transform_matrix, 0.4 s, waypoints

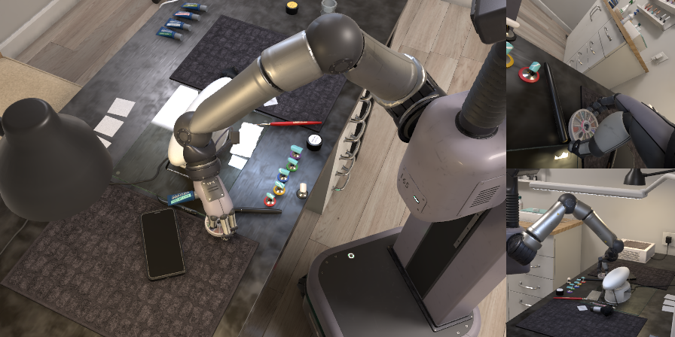R 476 -93 18, 5 1 -100, -13 99 0, 51, tips 13 6 105, 20 69 106, 5 70 105, -8 34 51. Camera 590 399 886, -20 -55 -81, -95 33 1
matrix: -0.991 -0.125 0.049 0.476 -0.125 0.992 0.008 -0.093 -0.050 0.002 -0.999 0.018; gripper: 0.051; thumb: 0.013 0.006 0.105; index: 0.020 0.069 0.106; middle: 0.005 0.070 0.105; ring: -0.008 0.034 0.051

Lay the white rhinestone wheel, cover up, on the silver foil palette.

matrix: -0.998 -0.033 0.055 0.474 -0.033 0.999 0.011 -0.095 -0.055 0.010 -0.998 0.028; gripper: 0.037; thumb: 0.013 0.017 0.105; index: 0.019 0.064 0.105; middle: 0.005 0.064 0.104; ring: -0.008 0.034 0.049
